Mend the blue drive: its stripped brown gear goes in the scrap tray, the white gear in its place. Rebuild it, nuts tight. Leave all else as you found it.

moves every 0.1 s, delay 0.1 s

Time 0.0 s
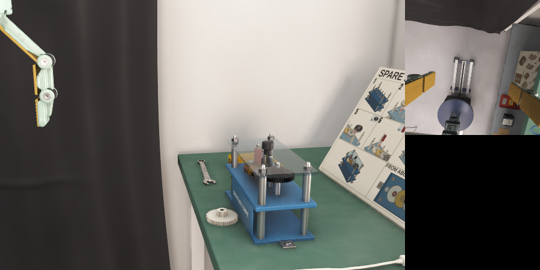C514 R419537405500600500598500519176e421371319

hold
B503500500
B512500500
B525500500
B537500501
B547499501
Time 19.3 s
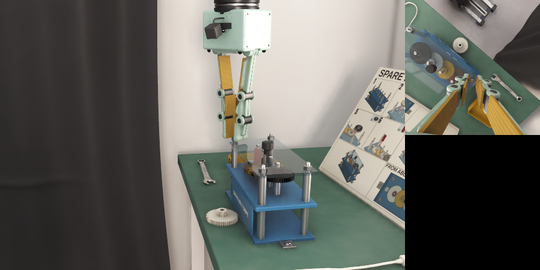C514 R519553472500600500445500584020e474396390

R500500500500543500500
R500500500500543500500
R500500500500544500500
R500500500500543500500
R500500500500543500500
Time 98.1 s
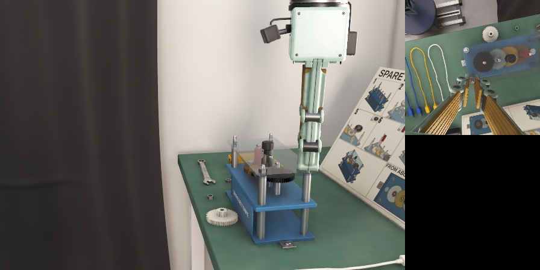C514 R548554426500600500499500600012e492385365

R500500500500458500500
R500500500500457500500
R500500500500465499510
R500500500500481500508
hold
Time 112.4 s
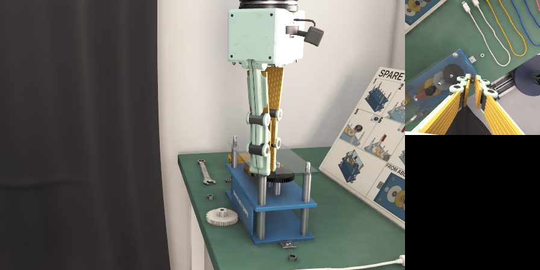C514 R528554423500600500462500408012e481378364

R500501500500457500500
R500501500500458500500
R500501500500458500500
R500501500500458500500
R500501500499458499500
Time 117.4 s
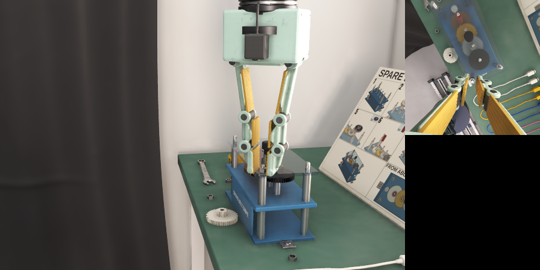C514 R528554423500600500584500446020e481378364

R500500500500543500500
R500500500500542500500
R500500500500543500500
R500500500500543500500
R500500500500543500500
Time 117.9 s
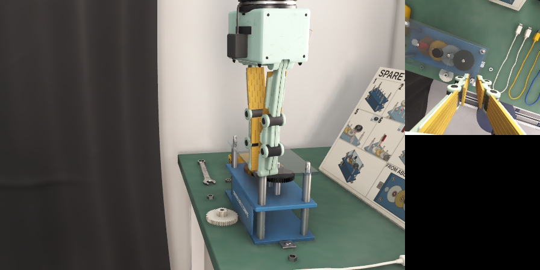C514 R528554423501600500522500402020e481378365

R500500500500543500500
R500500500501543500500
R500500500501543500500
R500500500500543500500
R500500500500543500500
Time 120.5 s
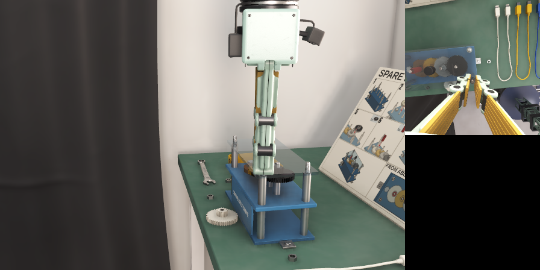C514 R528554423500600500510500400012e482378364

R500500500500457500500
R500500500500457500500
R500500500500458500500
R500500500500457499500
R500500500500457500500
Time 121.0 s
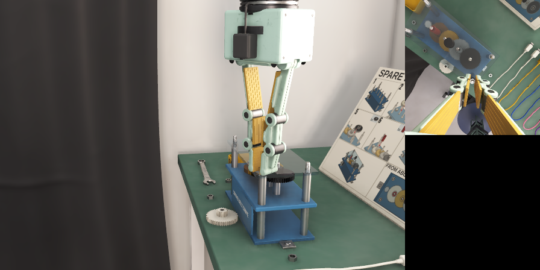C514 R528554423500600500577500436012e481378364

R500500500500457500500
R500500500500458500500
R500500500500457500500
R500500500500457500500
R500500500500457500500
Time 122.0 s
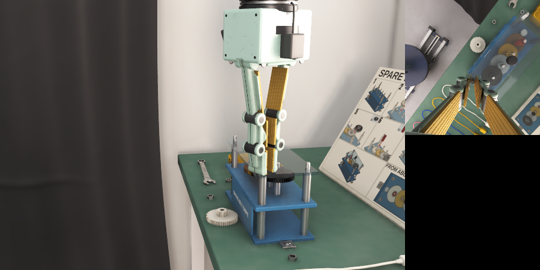C514 R528554423501600500565500576012e481378364

R500500500500457500500
R500500500500457500500
R500500500500457499500
R500500500499458500500
R500500500500458500500
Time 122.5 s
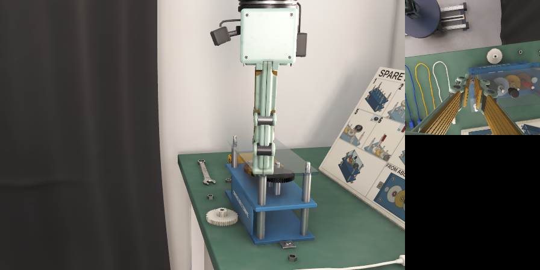C514 R528554423500600500493500600012e481378364

R500500500500457500500
R500500500500457500500
R500500500499465500510
R500500500500481500508
hold
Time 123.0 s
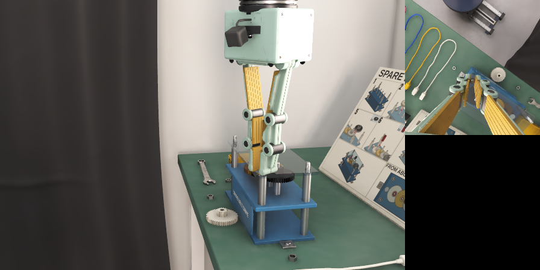C514 R528554423500600500435500576016e481378364

hold
R500500500500509500500
R500500500500525500500
R500500500500537500500
R500500500500543500500
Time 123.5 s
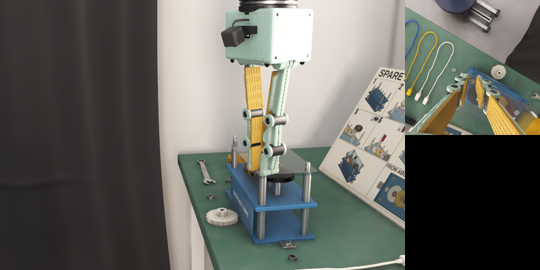C514 R528554423500600500460500592020e481378364

R500500500500543500500
R500500500500543500500
R500500500500543500500
R500500500500543500500
R500500500500543500500
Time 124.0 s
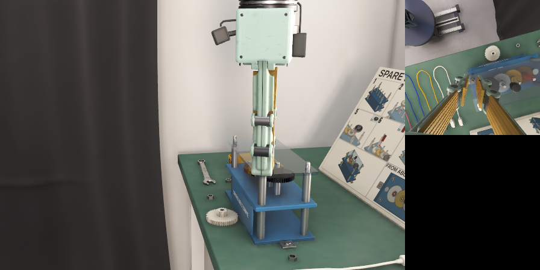C514 R528554422500600500537500593020e481378364

R500500500500543500500
R500500500500543500500
R500500500500543500500
R500500500500543500500
R500500500500543500500
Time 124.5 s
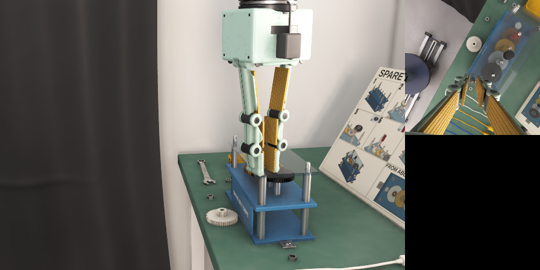C514 R528554422500600500592500540020e481378364

R500500500500543500500
R500500500500543500500
R500500500500542500500
R500500500500542500500
R500500500500543500500
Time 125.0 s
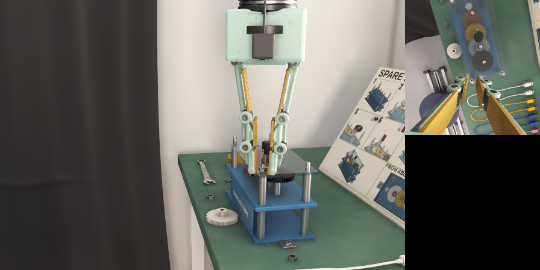C514 R528554422500600500593500464020e481378364

R500500500500543500500
R500500500500543500500
R500500500500543500500
R500500500500543500500
R500500500500543500500
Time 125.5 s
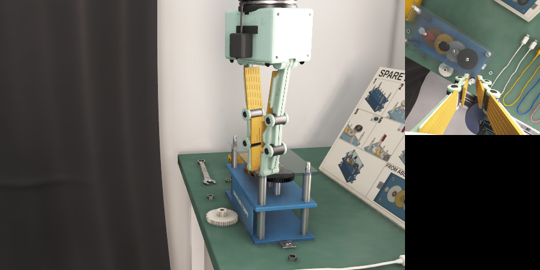C514 R528554422500600500541500409020e481378364

R500500500500543500500
R500500500501543500500
R500500500501542500500
R500500500500543500500
R500500500500543500500
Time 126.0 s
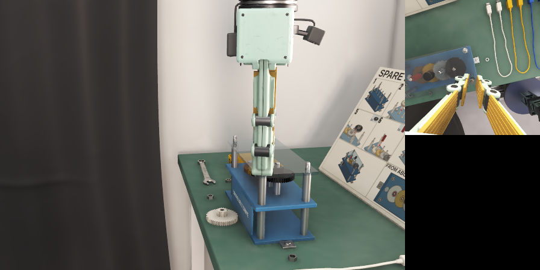C514 R528554422500600500466500406020e481378364

R500500500500543500500
R500499500500543500500
R500500501500543500500
R500500500500543500500
R500500500500542500480
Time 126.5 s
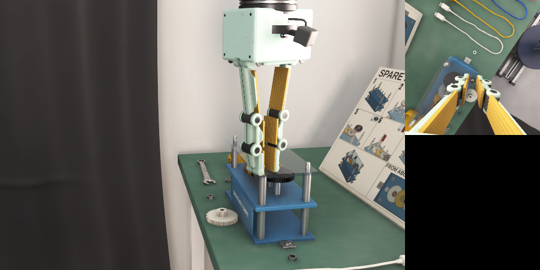C514 R528554423500600500409500458020e481378364

R500500500500529500500
hold
hold
hold
hold
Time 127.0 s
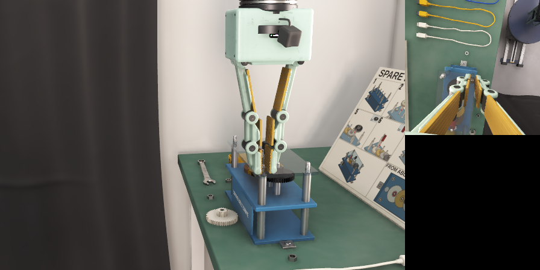C514 R528554423500600500402500482012e481378364

R500500500500483500500
R500500500500466500500
R500500500500457500500
R500500500500457500500
R500500500500457500500
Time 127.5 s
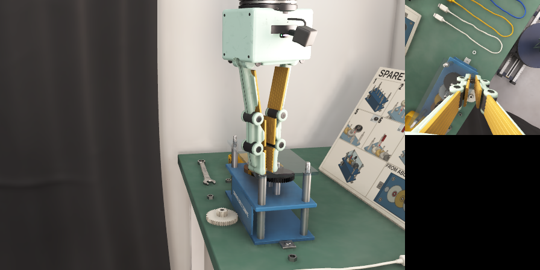C514 R528554423500600500425500433012e481378364

R500500500500457500500
R500500500500457500500
R500500500500457500500
R500500500500457500500
R500500500500457500500
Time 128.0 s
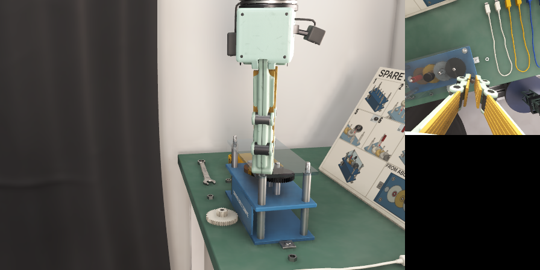C514 R528554423500600500494500400012e481378364

R500500500500457500500
R500500500500457500500
R500500500500457500500
R500500500499457499500
R500500500500457499500
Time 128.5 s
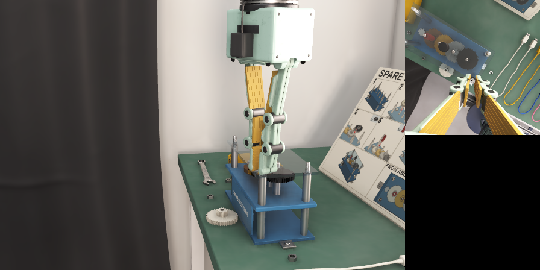C514 R528554423500600500566500425012e481378364

R500500500500457500500
R500500500500458501500
R500500500500458500500
R500500500500457499500
R500500500500457499500
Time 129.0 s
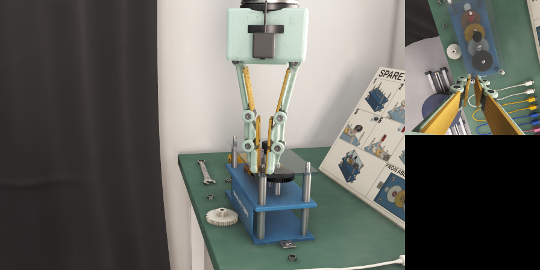C514 R528554422500600500600500492012e481378364

R500500500499457500500
R500500500500457500500
R500500500500457500500
R500500500500457500500
R500500500500457500500
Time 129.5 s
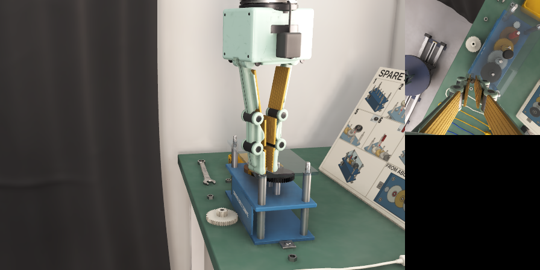C514 R528554423500600500576500565012e481378364

R500500500500457500500
R500500500500457500500
R500500500500457500500
R500500500500457500500
R500500500500457500500
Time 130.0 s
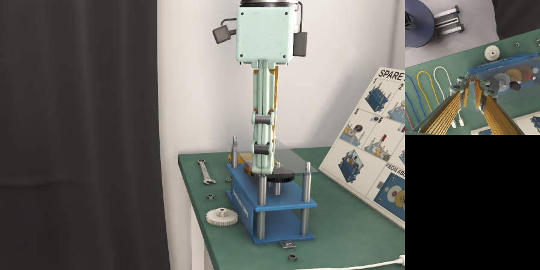C514 R528554423500600500509500600012e481378364

R500500500500457500500
R500500500500457500500
R500500500500457500500
R500500500500465500510
R500500500500482500508
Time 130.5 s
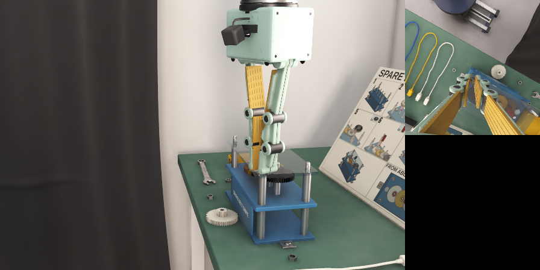C514 R528554423500600500439500579012e481378364

hold
hold
hold
R500500500500500500500
R500500500500508500500
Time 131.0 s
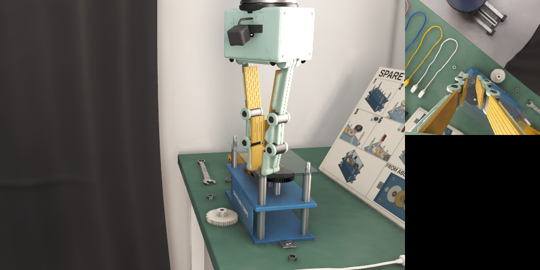C514 R528554423500600500435500576020e481378364

R500500500500524500500
R500500500500538500500
R500500500500543500500
R500500500500544500500
R500500500500543500500
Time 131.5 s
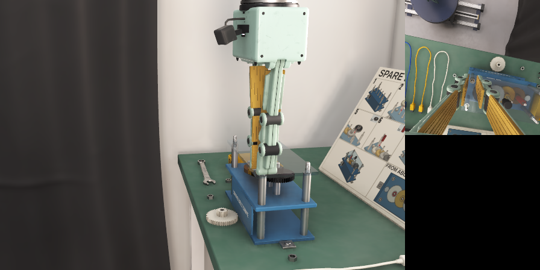C514 R528554423500600500492500600020e481378364

R500500500500543499500
R500500500500543499500
R499500500500544500500
R500500500500543500500
R500500500500543500500
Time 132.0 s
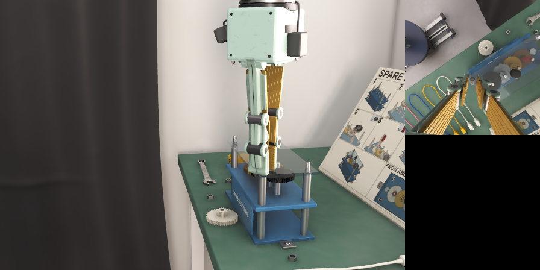C514 R528554423500600500564500577020e481378364

R500500500500543500500
R500500500500544500500
R500500500500543500500
R500500500500543500500
R500500500500543500500
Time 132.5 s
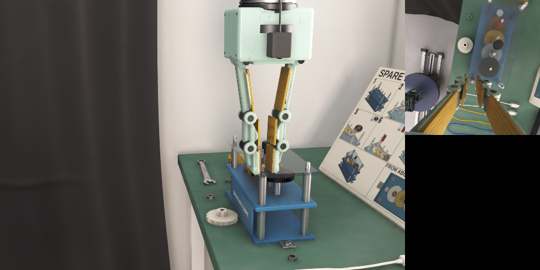C514 R528554423500600500600500509020e481378364

R500500500500544500500
R500500500500543500500
R500500500500543500500
R500500500500543500500
R500500500500536500480
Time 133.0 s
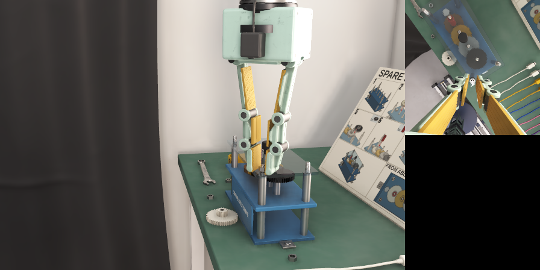C514 R528554423500600500577500436020e481378364

R500500500500519500500
hold
hold
hold
hold
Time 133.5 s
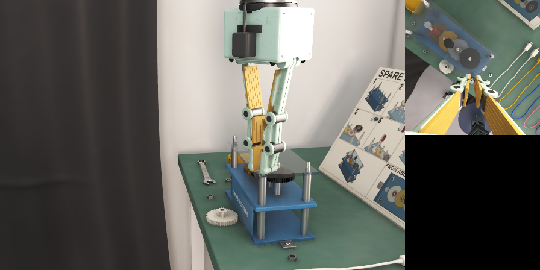C514 R528554423500600500565500424012e481378364

R500500500500500500500
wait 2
R500500500500483500500
R500500500500465500500
R500500500500457500500
R500500500500457500500
R500500500500457500500
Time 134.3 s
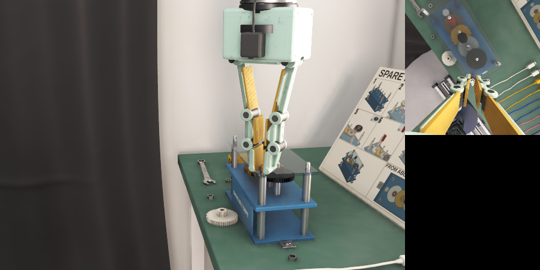C514 R528554423500600500592500462012e481378364

R500500500500457500500
R500500500500457500500
R500500500500456500500
R500500500500456500500
R500500500500457500500
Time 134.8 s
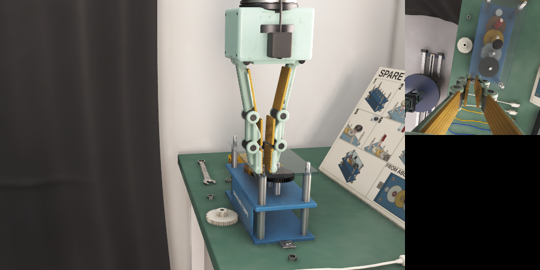C514 R528554423500600500592500538012e481378364

R500500500500457500500
R500500500500457500500
R500500500500456500500
R500500500500457500500
R500500500500457500500
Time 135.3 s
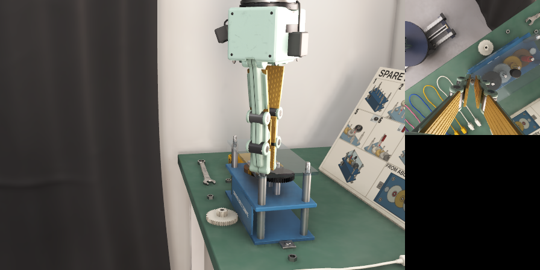C514 R528554423500600500538500592012e481378364

R500500500500457500500
R500500500500457500500
R500500500500457500500
R500498500500457500500
R500497500500459500500
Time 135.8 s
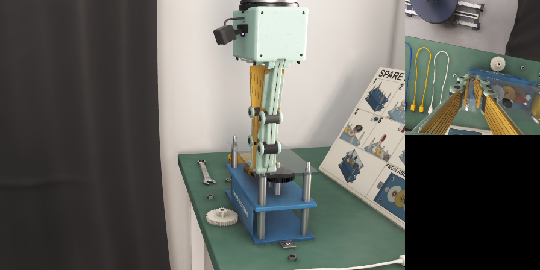C514 R528554423500600500462500592012e481378364

R500498500500474500500
hold
R500500500
R500500500500500500500
hold
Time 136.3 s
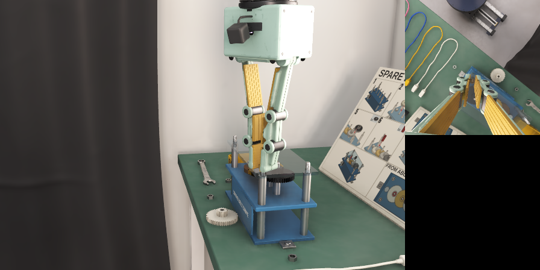C514 R528553423500600500435500576012e481377364

R500499500
R500492500500501500500
R500486500500504500500
R499483500500515500500
R499484500500527500500
R498489500500536501500
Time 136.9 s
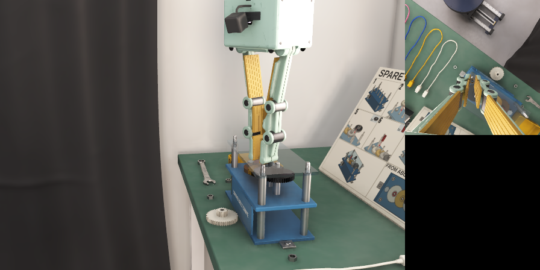C514 R528547423500600500447500585012e478374361

R497496500500540501500
R496501501500541500500
R495501501500541500500
R494500502500541500500
R493500502500541500500
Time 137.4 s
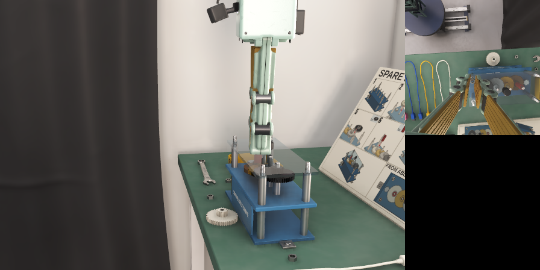C514 R526546423500600500517500599012e477373361

R492500502500541500500
R491499502500541500500
R490499502500541501500
R489500502500541501500
R489501502500541500500
